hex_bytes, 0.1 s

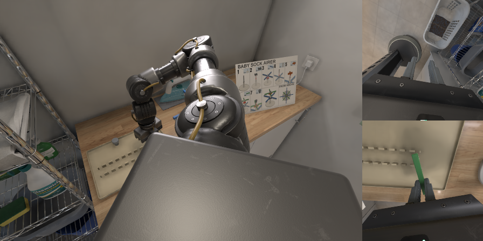R -134 609 449, 0 100 0, 65 0 76, 11. L -362 602 -174, 0 100 0, -70 0 72, 32. Head -74 46. Camera 1626, 0 72 70, 100 0 0

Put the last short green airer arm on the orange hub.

74C9117787FD7FA6D7FFF800800800800800800B62800800
